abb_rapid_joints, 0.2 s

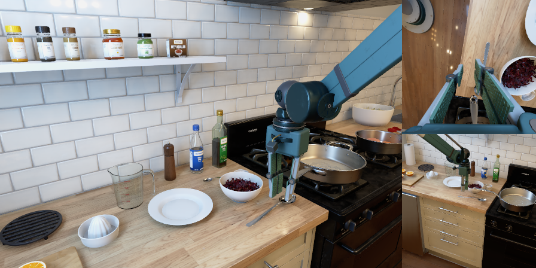R joints -26 41 130 0 91 62, 837 401 141, -1 0 -100, 58 82 -1, 33. Torso joints 312. Camera 62 500 573, 93 20 -31, 20 -98 -1
MoveAbsJ [-26.4,40.9,130.4,0.1,90.7,61.6], vmax, fine, tool0;
g_MoveTo 32.9;
Set_torso [312.3];

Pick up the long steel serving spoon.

MoveAbsJ [-26.5,44.6,130.2,0.0,90.1,65.2], vmax, fine, tool0;
